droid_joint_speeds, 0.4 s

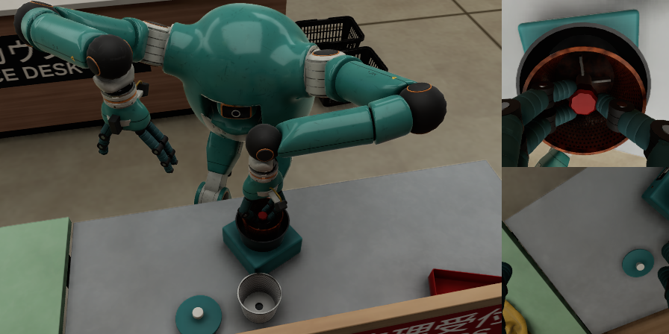R joints 154 59 -88 89 123 -100 -25, 493 -92 1031, 0 0 -100, 0 100 0, 126, tips 0 -75 146, 12 74 147, -12 74 147. L joints 141 74 -98 122 -72 78 25, 440 159 849, 0 0 -100, 67 -75 0, 14, tips 0 16 145, 12 -15 146, -12 -14 146. Torso joints 310. Base. Camera 1041 297 1696, -65 -18 -74, -26 96 0

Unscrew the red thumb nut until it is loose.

[0.00, 0.00, 0.00, 0.00, 0.00, 0.00, 0.00, 0.00, 0.000, 0.000, 0.000, 0.000, 0.000, 0.000, 0.000, 0.000, 0.000, 0.16, -0.01, -0.20, -0.01, 0.05, -0.09, 2.00, 1.00, 0.000, 0.000, 0.000, 0.000, 0.000, 0.000, 0.000, 0.000, 0.000, -0.001, 0.000, 0.000, 0.000]
